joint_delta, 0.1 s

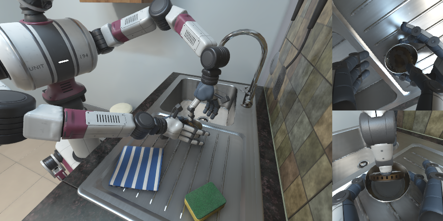R joints 92 1 65 70 27 0 -22, 629 234 942, 34 85 -41, 93 -37 0, 77, tips 0 -49 145, 23 78 145, 0 46 147, -23 78 145. L joints 122 26 36 68 -42 -67 87, 643 274 983, -3 -10 -99, -35 -93 10, 78, tips 0 48 145, 23 -46 146, 0 -47 146, -23 -47 146. Torso joints 214. Camera 857 -210 1375, -51 63 -58, 77 63 0

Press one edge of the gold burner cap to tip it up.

R502505500506500501500485t500529496i500501500m500456489r500500500 L494504499479503488486484t500485499i500500500m500500500r500501500
